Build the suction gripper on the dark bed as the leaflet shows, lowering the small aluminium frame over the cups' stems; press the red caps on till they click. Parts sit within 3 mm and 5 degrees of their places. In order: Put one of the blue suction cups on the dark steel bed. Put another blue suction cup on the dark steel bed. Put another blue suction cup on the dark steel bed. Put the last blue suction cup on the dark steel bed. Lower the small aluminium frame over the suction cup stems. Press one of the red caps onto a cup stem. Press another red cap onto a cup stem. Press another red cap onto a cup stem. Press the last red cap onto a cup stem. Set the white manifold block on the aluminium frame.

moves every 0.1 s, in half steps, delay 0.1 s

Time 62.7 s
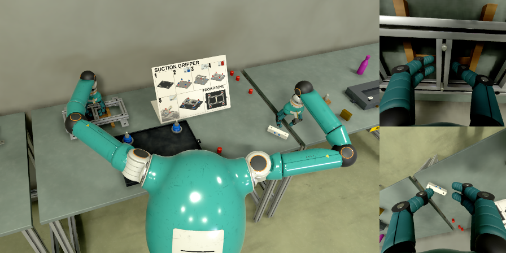C546 R628765513500599514400499501035t500473646i512525646m488526647e659734442 L392806559500600500407500462030t500524645i512477646m488478646e396750485

Lt500496500i500505500m500504500
Lt500496500i500505500m500504500
Lt500496500i500502500m500505500
Lt500495499i500504499m500504499
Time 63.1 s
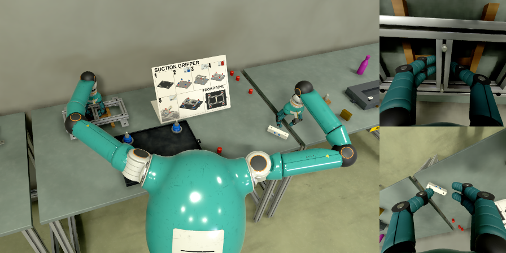C546 R628765513500599514400500501035t500473646i512525646m488526647e659733442 L392806559500600500407500462021t500519645i512482647m488482647e396750484

Lt500482493i500514495m500513495
Lt500471485i500523490m500522490
Lt500469482i500525488m500525488
Lt500469482i500526488m500526488
L500498500t500469483
L500488500
L500474500
L501450502
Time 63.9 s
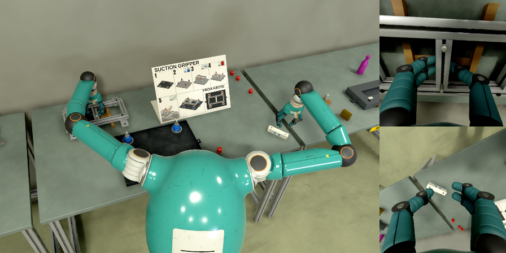C546 R628765513500599514400500501035t500473646i512525646m488526647e659734442 L392805559500600500407500462019t500518645i512482646m488482646e396749484

L501428502
L502412499
L502412499
L500426500
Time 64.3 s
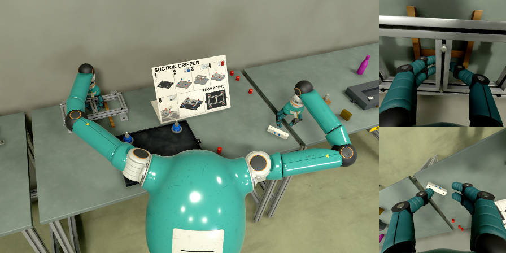C546 R628765513500599514400500501035t500473646i512525646m488526647e659733442 L392790559500600501407500462019t500518645i512482646m488482646e398744486

L501444502
L502460499
L502474499
L500486500
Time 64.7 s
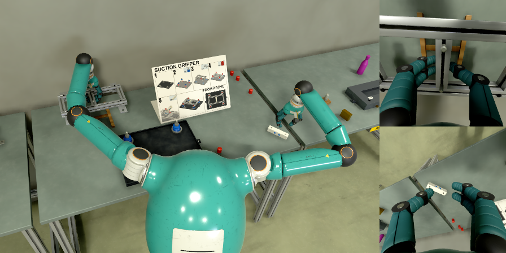C546 R628765513500599514400500501035t500473646i512525646m488526647e659733442 L392780559500600500407500462019t500518645i512482646m488482646e400741488

hold
hold
hold
B500498503
L501494497 B500495509
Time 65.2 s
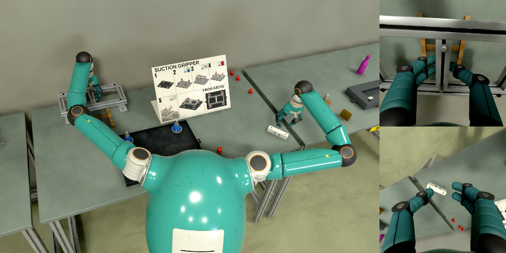C546 R628765513500599514400500501035t500473646i512525646m488526647e659733442 L392779559500600500407500462019t500518645i512482646m488482646e400741487

B500491515
B499487522
B499483528
L502494499 B499480533
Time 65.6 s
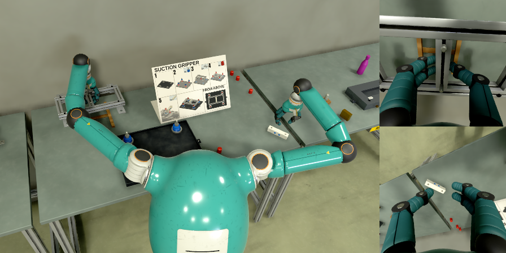C546 R627765519499599514400500496035t500473646i512525646m488526647e663733451 L389779552500600500410500457019t500518645i512482646m488482646e401741479

B500477538
B500474544
B500471548
B500469552
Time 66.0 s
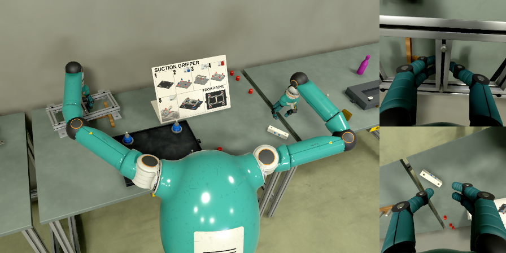C546 R624765531497599513401500483035t500473646i512525646m488526647e669733469 L384779534500600500416500446019t500518645i512482646m488482646e406741463

B500467555
B499465558
B500464561
B500463562
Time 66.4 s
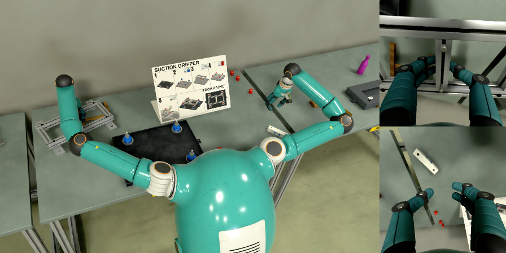C546 R619765547495599513406500466035t500473646i512525646m488526647e673733495 L381779509500600500426500433019t500518645i512482646m488482646e415741442

B500462563
B500462563
B500462563
B500463562
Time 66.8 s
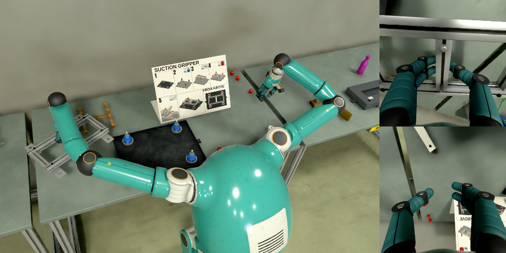C546 R609765564493599512414500449035t500473646i512525646m488526647e672733523 L383779480500600500441500420019t500518645i512482646m488482646e429741421

B500464561
B500466558
B500467555
B500469552
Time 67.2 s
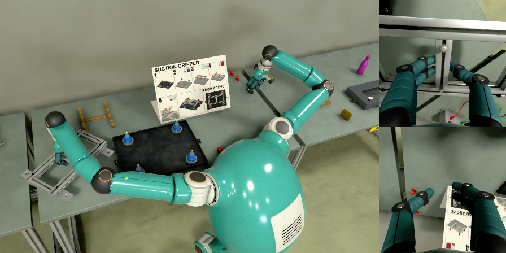C546 R596765578491599510425500434035t500473646i512525646m488526647e666733549 L390779454500600500457500410019t500518645i512482646m488482646e446741404

B500471548
B499474544
B499477539
B500480533
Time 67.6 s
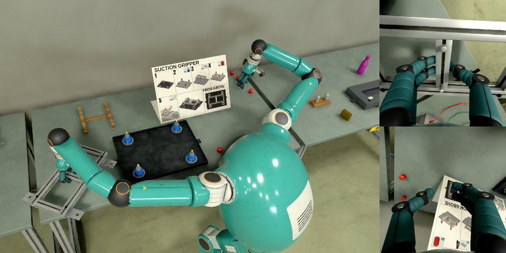C546 R585765587489599508436500424035t500473646i512525646m488526647e659733568 L399779434500600500470500405019t500518645i512482646m488482646e461741394

B500483528
B499487522
B499491516
B500495509
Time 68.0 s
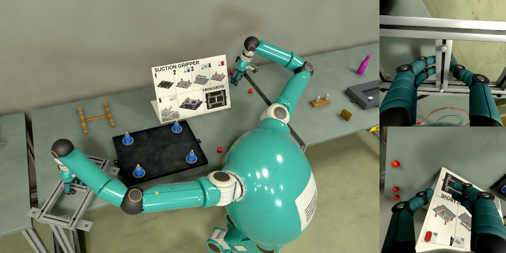C546 R578765592489599508442499419035t500473646i512525646m488526647e654733577 L405779425500600500478500403019t500518645i512482646m488482646e469741390

hold
hold
hold
hold
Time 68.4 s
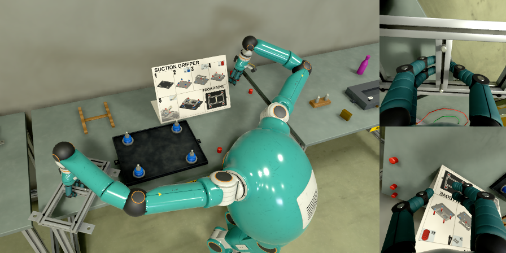C546 R577765592489599508443500418035t500473646i512525646m488526647e653733578 L405779423500600500479500402019t500518645i512482646m488482646e469741389

hold
hold
L503496501
L512496508500504500500
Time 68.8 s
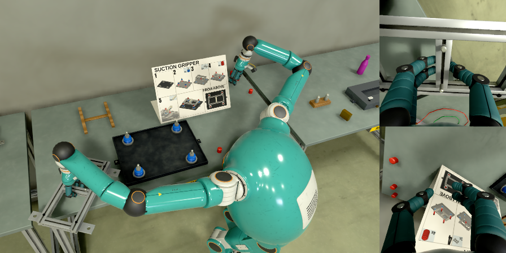C546 R577765592488599508443500418035t500473646i512525646m488526647e653733578 L405779423500600500479500402019t500518645i512482646m488482646e469741389

L526496519500508500500
L547496535500516500500
L567496549500522500500
L578496554500526500500
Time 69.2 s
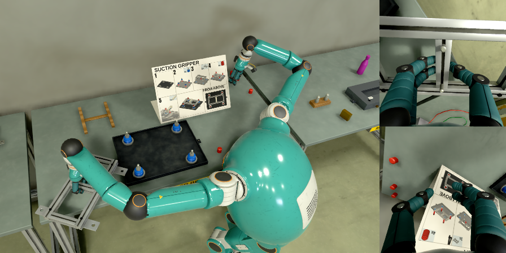C546 R577765592488599508443500418035t500473646i512525646m488526647e653733578 L415779430499600500468500405019t500518645i512482646m488482646e471741385

L582498559501528497500
L583498561501528497500
L583498561502530499500
L583498561502530499500
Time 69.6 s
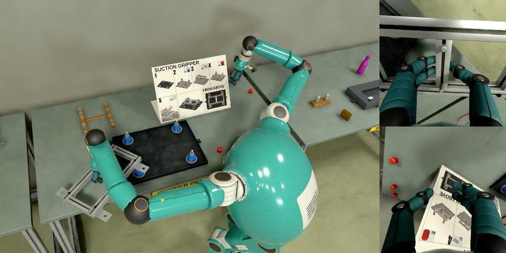C546 R577765592488599508443500418035t500473646i512525646m488526647e653733578 L433780443499600500448500415019t500518645i512482646m488482646e472741382

L584498563501528497500
L582498563499528498500
L583496561500528500500e489496529
L582498559502528499500e489494534
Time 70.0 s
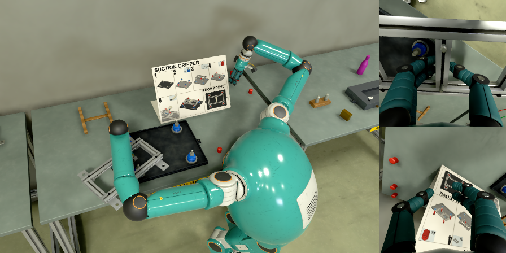C546 R577765592489599508443500418035t500473646i512525646m488526647e653733578 L451781457499600500431499428019t500518645i512482646m488482646e470741387

L582498559501528497500
L582498559499528498500
L583496561500530500500
L581498560502530499500
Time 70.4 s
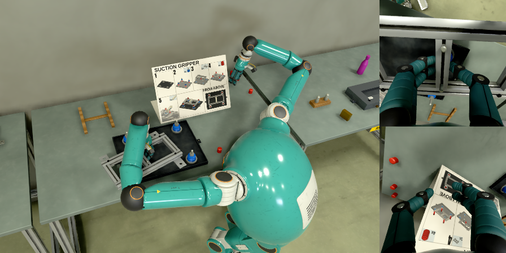C546 R577765592489599508443500418035t500473646i512525646m488526647e653733578 L469781470499600500416499445019t500518645i512482646m488482646e466742398

L577498557501526497500
L569498550499522498500
L556498540500520500500
L539498526502514499500e500492533
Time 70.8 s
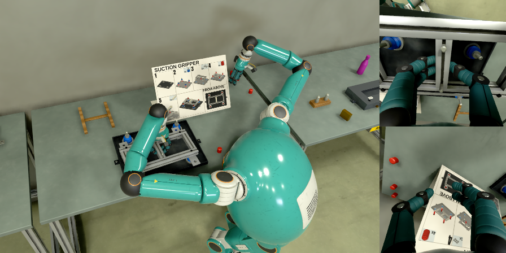C546 R577765592488599508443500418035t500473646i512525646m488526647e653733578 L484782481500600500408500461019t500518645i512482646m488482646e464743412

L523496516502508499500e501488517
L510496507e502492508
Le501496502
L500496500
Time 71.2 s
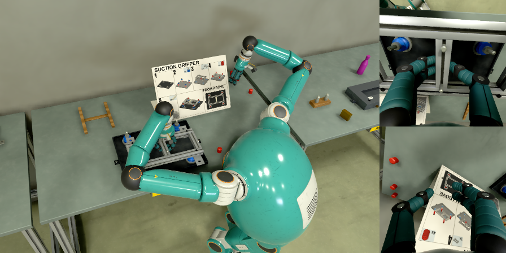C546 R577765592488599508443500418035t500473646i512525646m488526647e653733578 L487782484500600500406500465019t500518645i512482646m488482646e465741415

hold
Lt500470484i500527488
hold
hold
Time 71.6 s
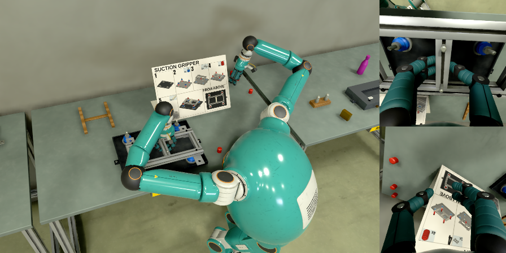C546 R577765592488599508443500418035t500473646i512525646m488526647e653733578 L487782484500600500406500465019t500518645i512482646m488482646e465741415

L496496515
L488498532
L483500550
L479500560
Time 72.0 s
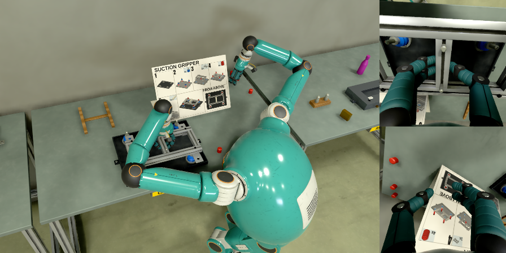C546 R577765592488599508443500418035t500473646i512525646m488526647e653733578 L484782490500600500407500465019t500518645i512482646m488482646e465742420

L478500563502500499500
L479500560
L484502547
L490506531500500500500
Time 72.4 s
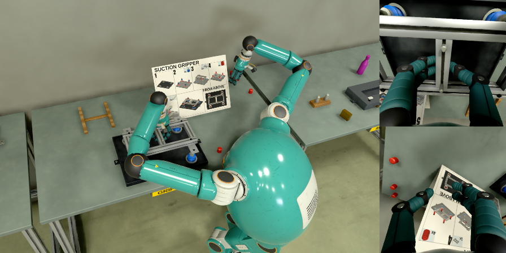C546 R577765592488599508443500418035t500473646i512525646m488526647e653733578 L480783503501600501407501464019t500518645i512482646m488482646e466744431

L493512514
L497516503
L502518499
L502516499
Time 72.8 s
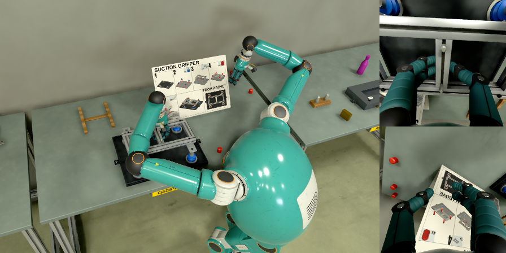C546 R577765592488599508443500418035t500473646i512525646m488526647e653733578 L479788505501600500407501464019t500518645i512482646m488482646e466746433

L502518499
L502520499
L500518500
L500514500
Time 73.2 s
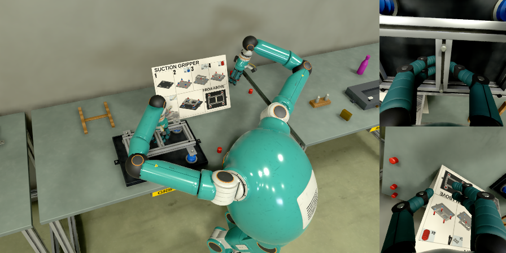C546 R577765592488599508443500418035t500473646i512525646m488526647e653733578 L479793505501600500407501464019t500518645i512482646m488482646e465748432

hold
L502498499
hold
L500496500
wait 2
L502500499t500477489i500521491m500520491
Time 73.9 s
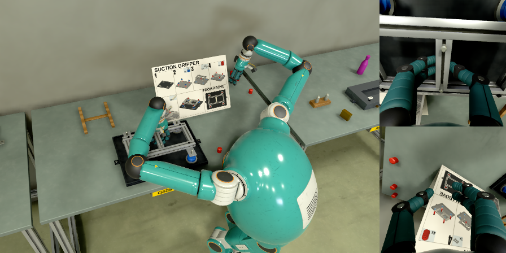C546 R577765592488599508443500418035t500473646i512525646m488526647e653733578 L479794505501600501407501464019t500519645i512482647m488482646e465749432

Lt500492497i500507498m500507498
L500498500t500501500i500499500m500499500
Lt500502500i500498500m500498500
Lt500503500i500497500m500497500
Lt500503500i500496500m500496500
Lt500507500i500493500m500493500
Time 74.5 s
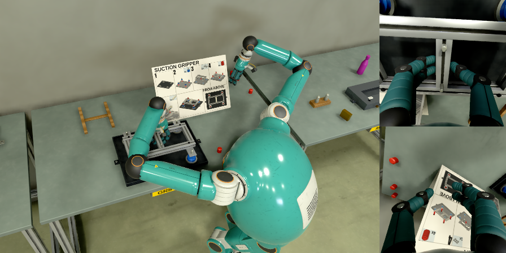C546 R577765592488599508443500418035t500473646i512525646m488526647e653733578 L479794505501600501407501464026t500522645i512479647m488479647e465749432

hold
hold
hold
hold
hold
